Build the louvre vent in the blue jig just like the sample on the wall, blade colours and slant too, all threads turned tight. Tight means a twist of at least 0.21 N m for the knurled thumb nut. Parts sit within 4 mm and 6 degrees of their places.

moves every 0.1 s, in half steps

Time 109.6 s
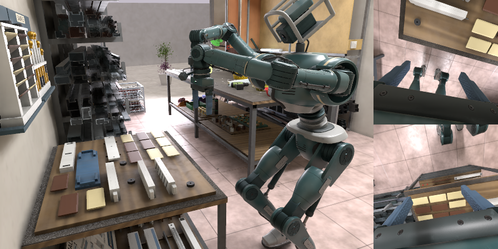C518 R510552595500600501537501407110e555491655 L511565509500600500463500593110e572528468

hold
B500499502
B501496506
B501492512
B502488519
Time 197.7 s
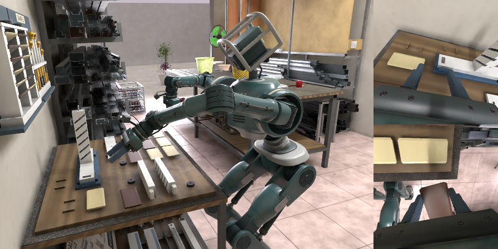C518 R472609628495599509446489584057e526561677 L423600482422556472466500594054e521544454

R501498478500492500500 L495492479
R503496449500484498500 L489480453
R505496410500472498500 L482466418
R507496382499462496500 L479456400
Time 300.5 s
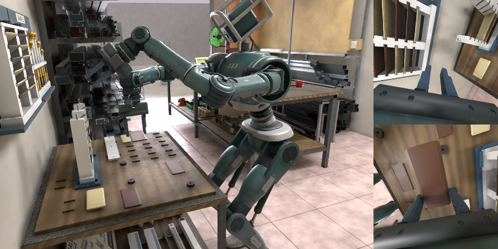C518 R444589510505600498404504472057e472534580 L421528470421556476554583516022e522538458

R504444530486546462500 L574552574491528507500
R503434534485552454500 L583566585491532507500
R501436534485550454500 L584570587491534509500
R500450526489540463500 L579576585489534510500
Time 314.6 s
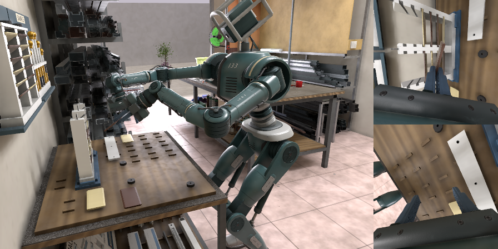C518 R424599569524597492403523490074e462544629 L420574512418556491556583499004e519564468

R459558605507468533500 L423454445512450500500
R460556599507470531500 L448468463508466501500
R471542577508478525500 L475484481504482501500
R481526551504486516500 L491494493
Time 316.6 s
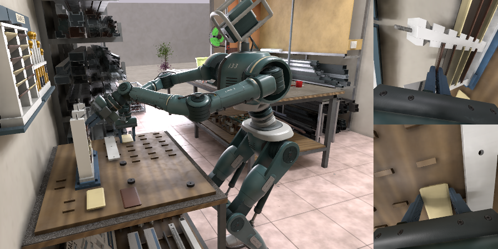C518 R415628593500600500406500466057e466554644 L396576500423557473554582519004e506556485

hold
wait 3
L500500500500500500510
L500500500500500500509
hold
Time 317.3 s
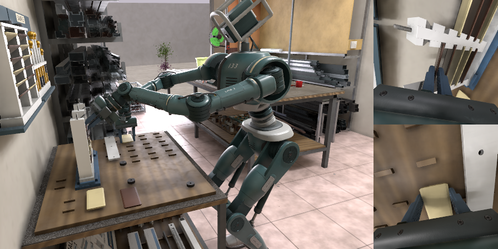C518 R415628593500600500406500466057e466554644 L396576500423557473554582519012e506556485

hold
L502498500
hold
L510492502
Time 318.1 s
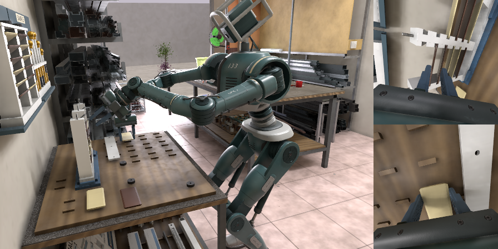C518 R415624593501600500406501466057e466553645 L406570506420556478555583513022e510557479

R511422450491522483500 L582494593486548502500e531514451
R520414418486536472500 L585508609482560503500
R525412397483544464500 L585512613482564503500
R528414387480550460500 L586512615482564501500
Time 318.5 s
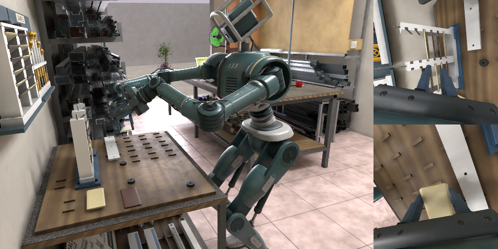C518 R419606575520597487402519491057e463549636 L424571528416554505552583480022e516561470

R527412383480550459500 L585512613482562501500e513502482
R525412383478550459500 L577510598484554502500e506496489
R525412383478550461500 L557506570488540502500e503494493
R522424400483544466500 L533504544494524501500e500496498
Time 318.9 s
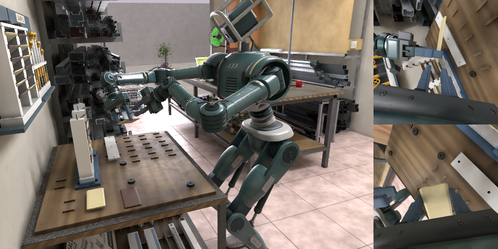C518 R425588551537585463414546521057e461546621 L438573546421555527540580455022e518561468

R513444425488532473500 L513502520498512500500
R508468456491520483500
R503486481 L500500500
hold
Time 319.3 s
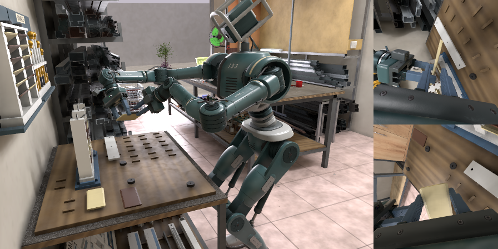C518 R426582543540579454422556529057e461545616 L439574547422555529538580454022e518560467

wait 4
R500502502
hold
hold
hold
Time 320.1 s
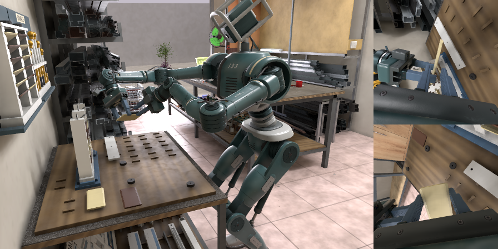C518 R426582543540579455422556528057e461545616 L439574547422555529539580454022e518560467

L485512506500500498500
L471522512499498496500
R498500500 L464530515
L466526513500500500478
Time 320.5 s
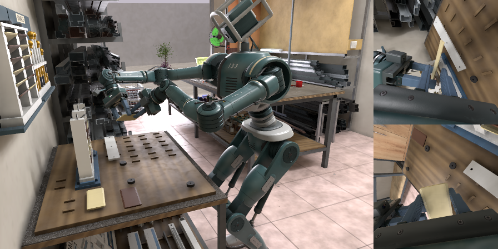C518 R426582543540580455422556528057e461545616 L434577549422556529540579454022e515562471

L477518507
hold
hold
hold
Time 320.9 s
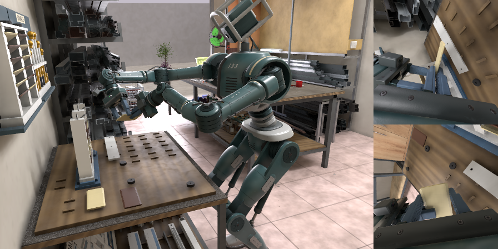C518 R426582543540580455422556528057e461545616 L431580550422556529540579454004e515563473

L500500500
R500500500500502500517
hold
R500498500500500500500
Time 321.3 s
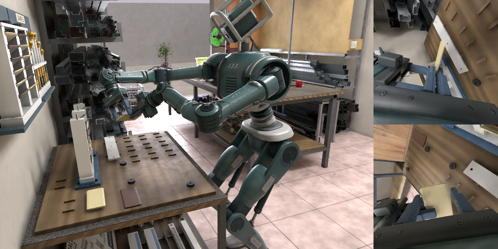C518 R426582543540580454422556529072e461545616 L431580550422556529540579454004e515563473

hold
hold
R500500502
R498498502
R491486509
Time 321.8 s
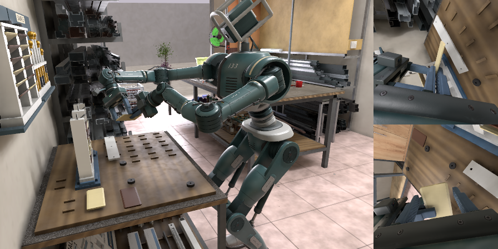C518 R426582543540580454422556529074e461545616 L431580550422556529540579454004e515563473

R486470516 L504500501
R483462521 L523498503502494500500
R485464520 L547496505504488499500
R490478512 L582490506506478499500e511516492
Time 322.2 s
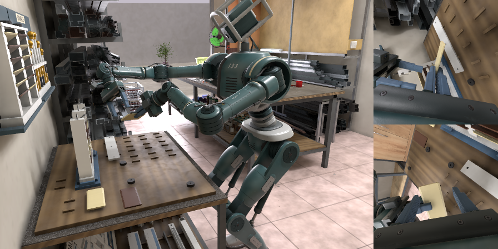C518 R422575547540580454422556529074e461541616 L437579551421556525543580458004e515564473

L607480498510470499500e511516494
R500500500 L600462465512464498500e514508484
L568448425512460498500e518494471
L507442400510460499500
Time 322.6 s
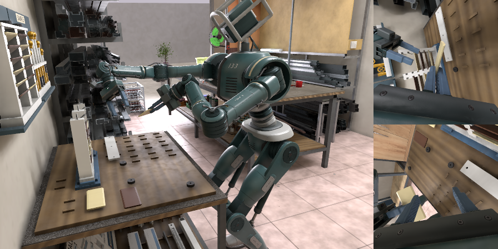C518 R422574548540580454422556529074e461540615 L455571542417555509552582477004e519566469

L456446391510462499500
L418456395510464499500
L403464403510464499500e492474497
L392470413508466501500e481474511
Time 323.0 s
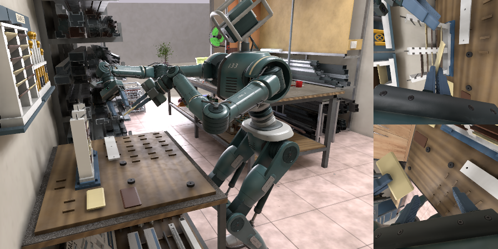C518 R422574548540580454422556529074e461540615 L438562521418556491556583497004e519561465

L385476422508466501500e471472524
L383484430508466501500
L384488440508468501500
L407492457506476501500
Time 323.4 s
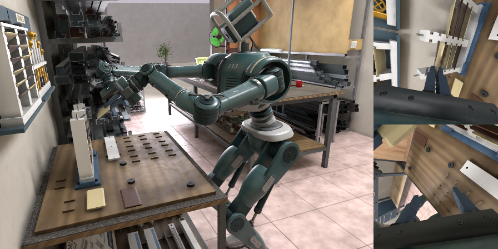C518 R422574548540580454422556529074e461540615 L415559507422557476555582515004e512555473

L435494471504484501500
L468496487
hold
hold
hold
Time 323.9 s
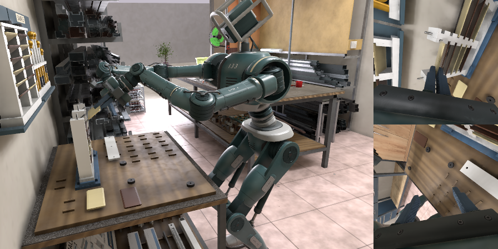C518 R422574548540580454422556529074e461540615 L409558504422557473554582519004e509553478

hold
hold
L498500500
L498500502
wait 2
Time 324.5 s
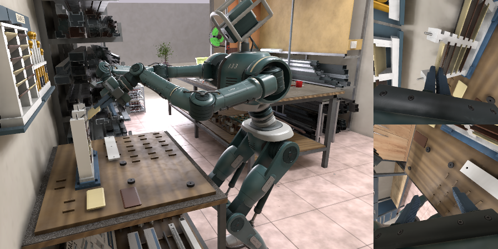C518 R422574548540580454422556529074e461540615 L408558504422557473554582519004e509553478

hold
L493504497
L487508496
L481512495500500498500
L479514493
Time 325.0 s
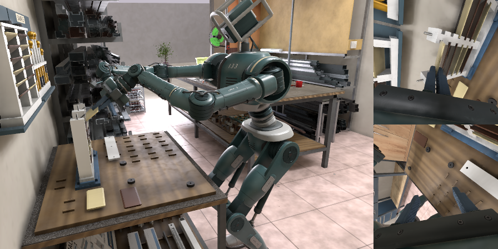C518 R422574547540580454422556529074e461540615 L406560503423558473554582519004e508553480

L475518492
L472522490
L466526489e494490513
L464526489e492480513
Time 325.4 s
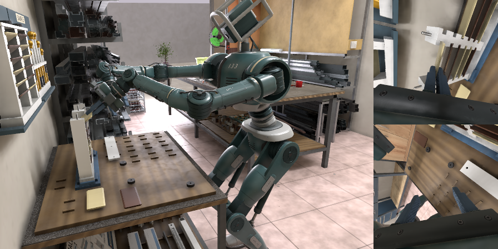C518 R422574548540580454422556529074e461540615 L400564502423558473555582519004e507552483

L470522488
L481516493
L489508496
hold
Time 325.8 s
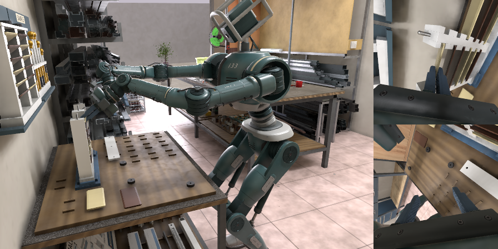C518 R422574548540580454422556529074e461540615 L395568500423558473554582519004e505551485

hold
hold
R513494506 L500498500500500500510
R531488516 L500498502500500500509
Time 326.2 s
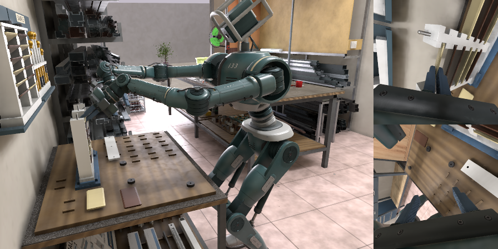C518 R424574548540580455422555529074e461540617 L395568499423558473555582519010e505550485

R555478530e503502589 L502498502
R577468541 L505496503
R590464545 L519486505
R590464545 L540472510
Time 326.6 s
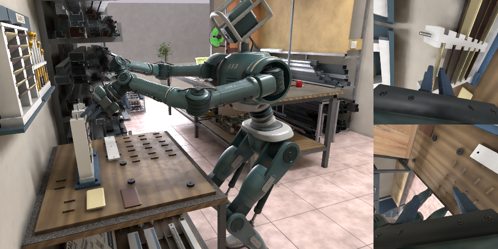C518 R440568556540580454422555529074e463540637 L398566501423558473554582519013e506551484

R570472536 L570470512
R546480522 L591474511
R522492509 L588486505
R507498503 L569496502
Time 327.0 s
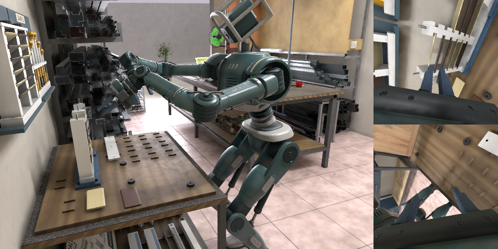C518 R448564561540579454422556529074e465540646 L415561503423557473554582519013e512553473

L538502500e517502475
R500500500
L500500500
hold
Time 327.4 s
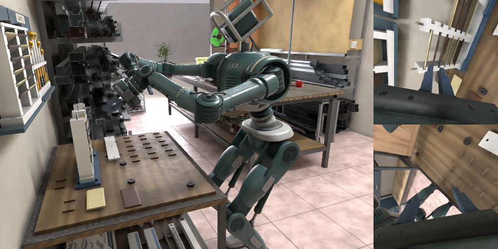C518 R448564561540579454422556529074e465540646 L418561503423558473554582519013e514553470

hold
hold
hold
R500498498
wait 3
B500500497
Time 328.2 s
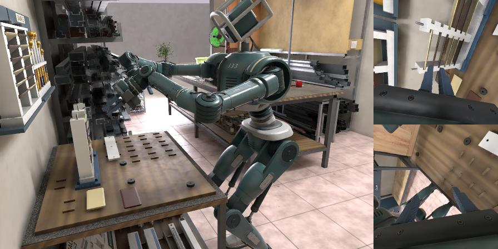C518 R448564560540579454422556529074e465540646 L418561503423558473555582519013e514553470

B500501489
B499502478
B499504465
B498505454
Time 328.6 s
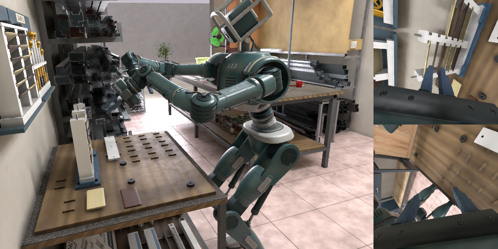C518 R448564567537579452424556533074e470540651 L415561511422558477556582516013e509553473

B498506444
B498507436
B498508428
B498508423
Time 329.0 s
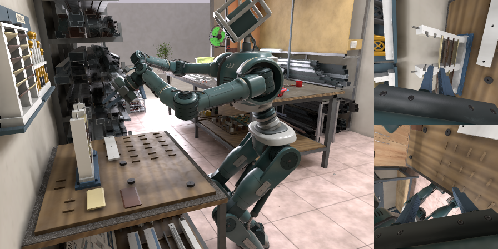C518 R451564586528579446431556546074e488540666 L408561537419558492558582506013e494553483

B498508420
B498509419
B498509419
B498509422
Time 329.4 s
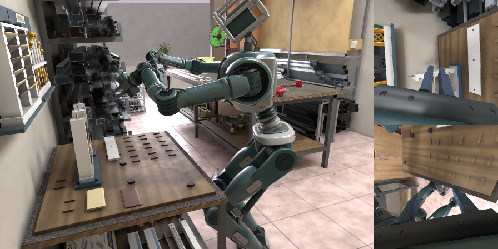C518 R460564610515579441444556561074e514540679 L407561572419558511557582492013e477553500

B498508427
B498507433
B498506441
B499505451
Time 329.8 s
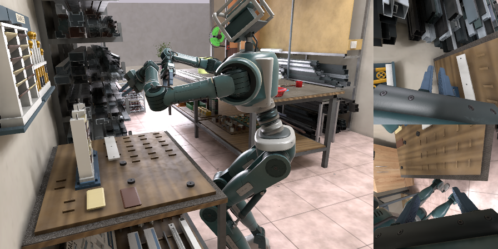C518 R471564628503579439457556571074e539540685 L412561602423558527555582481013e467553517

B499504462
B499503473
B499502485
hold
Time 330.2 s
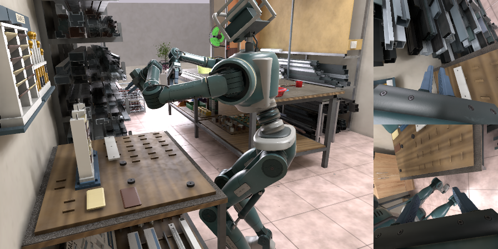C518 R478564636498579439463556574074e549540686 L416561614425558533553582476013e463553525

hold
hold
hold
L514504486500500500540
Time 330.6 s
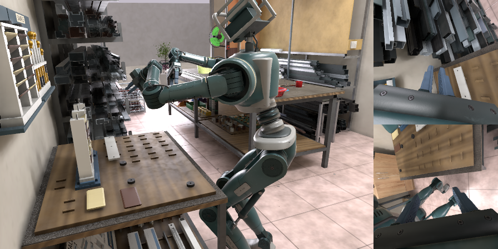C518 R477564635498579439463556574074e549540686 L416561614425558533553582476013e463553525

L529512465500500500540
L538522430500498498540
L538532401499496496540
L531538380499496494540
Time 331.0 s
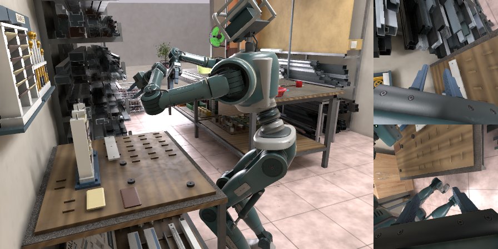C518 R477564635498579439463556574074e549540686 L423565601426559532554581477039e463558512

L524540373501494492535e516518378
L515542370500492488500
L511542371498492488500
L507542370498490486500
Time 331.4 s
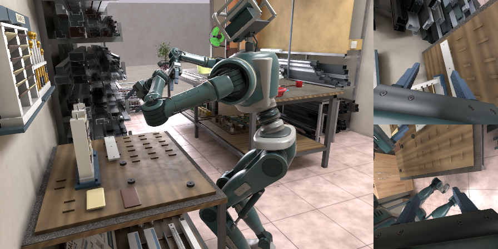C518 R477564635498579439463556574074e549540686 L427574575428563529560577479075e468561487

L503542368500488484500
L501542368499488482500e560474386
L499542369497488482500e565460391
L497540369499486480500
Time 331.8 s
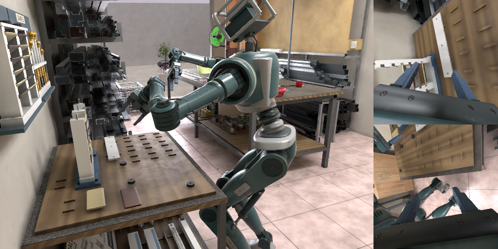C518 R477564635498579439463556574074e549540686 L428583548434572523570570484074e481556463

L495542369499484478500
L493542370498482476500
L493542370498482476500
L491542370498482474500
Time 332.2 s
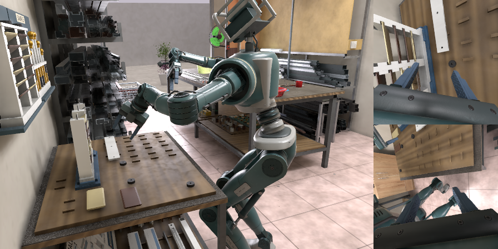C518 R477564635498579439463556574074e549540686 L426591521444582515582557493074e495547448

L489542370498480472500
L487540371497478468500
L485540371497476466500
L481540371497474464500
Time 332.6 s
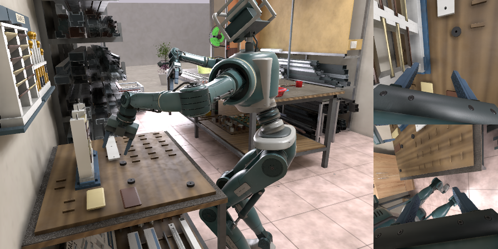C518 R477564635498579439463556574074e549540686 L424600494462592507593537506074e503540443

L475540374497472464500
L469536383498472462500
L464532394498472462500
L464524418497476468500
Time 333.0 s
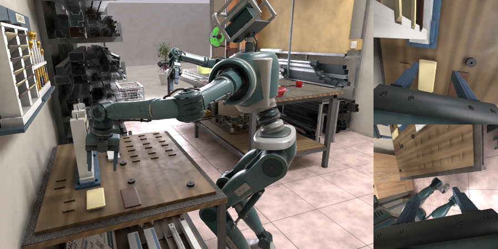C518 R477564635498579439463556574074e549540686 L418607469488599502596512525074e496546447

L470516446496482474500e443534549
L480508473498488484500e461518536
Le482506517
L498500498
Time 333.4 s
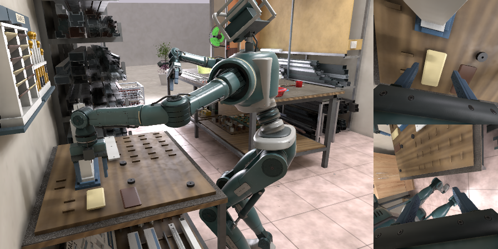C518 R477564635498579439463556574074e549540686 L413610462500600501594499534074e488551454

hold
L500502500
L498516502
L498534502
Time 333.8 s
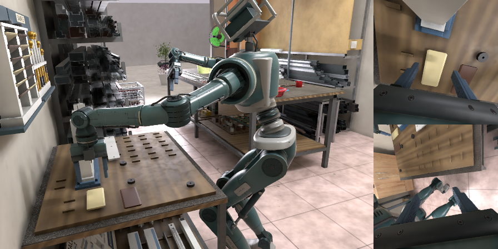C518 R477564635498579439463556574074e549540686 L413611462500600500594500534074e488551454

L497554505
L499566504498500502500
L499562504
L500544500
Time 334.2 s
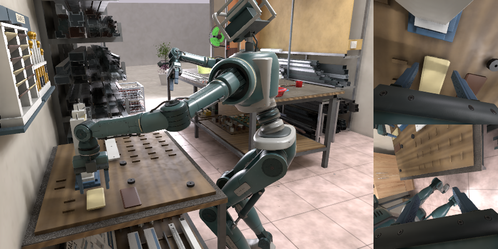C518 R477564635498579439463556574074e549540686 L413623462499600500594501534074e487555456

L500524500
hold
hold
L498498500500500500471
